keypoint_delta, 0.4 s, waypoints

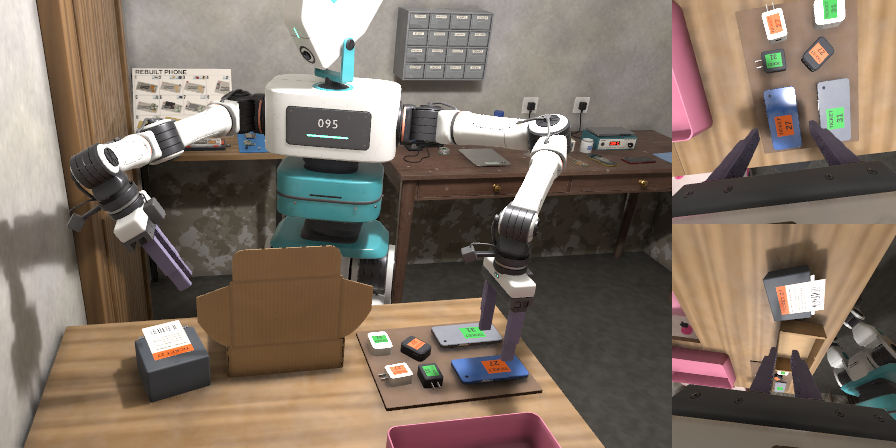R -260 587 978, 49 87 9, -19 0 98, 26. L 356 723 1010, 0 100 0, -20 0 98, 92. Base. Camera 818, 2 43 90, 100 -4 0

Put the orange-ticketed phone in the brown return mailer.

R500500500 L498571498500500500502501501 B500500500
